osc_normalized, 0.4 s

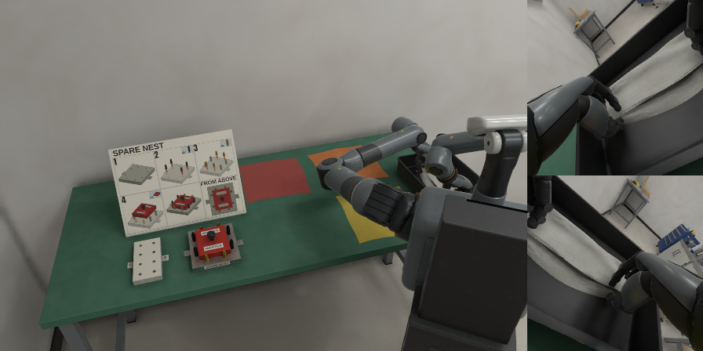R 481 39 839, 1 -1 -100, 60 -80 1, 3, tips 18 33 122, 25 60 123, 6 44 69, -13 40 60. L 640 152 839, 0 0 -100, -61 79 -1, 4, tips 17 -31 122, 25 -60 122, 6 -44 69, -13 -40 61. Base. Camera -804 129 1778, 73 37 -58, 41 -91 -6

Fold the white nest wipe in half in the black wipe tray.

[-0.008, 0.016, 0.004, 0.000, 0.000, 0.000, 0.88, -0.003, -0.007, 0.003, -0.001, 0.006, 0.004, 0.000, 0.000, -0.006, 0.000, 0.007, 0.004, -0.010, 0.016, -0.003, 0.000, 0.000, 0.000, 0.83, -0.001, 0.012, 0.005, 0.000, -0.008, 0.004, 0.000, -0.004, 0.002, 0.000, -0.007, 0.005, 0.000, 0.000, 0.000]
